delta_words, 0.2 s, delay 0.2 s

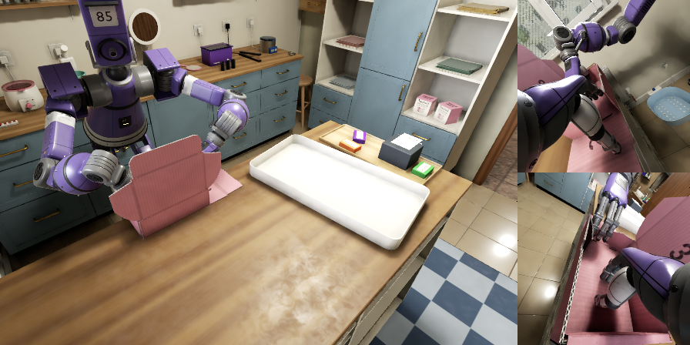R -309 667 704, 1 100 0, 92 -1 38, 34, tips 14 24 124, 21 73 125, 4 74 125, -13 75 122. L -211 648 845, -18 97 -16, 74 24 63, 96, tips 15 11 123, 21 -106 124, 4 -106 125, -12 -107 121. Base. Camera 685, 2 60 80, 100 -3 0

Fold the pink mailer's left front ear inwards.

R left 1 down 8 tipleft 1 open 8t502493501i500503501m500501500r500500499 L right 11 up 5 near 1 tipaway 1 ccw 4 tipleft 2t500500500i501500500m501500501r500500500 B500500500
